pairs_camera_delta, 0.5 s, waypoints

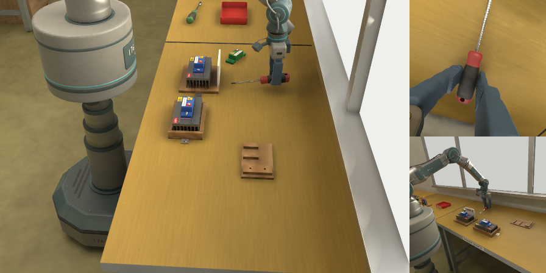R 242 -209 1626, 3 77 64, -3 -64 77, 31. Base. Camera 1666, -1 -79 -62

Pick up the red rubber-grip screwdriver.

position x=-47 y=+29 z=-120 rotation rx=+12.5 ry=+11.5 rz=-11.3 grip=-31 | base forward=+0 left=+0 turn_left=+0.0
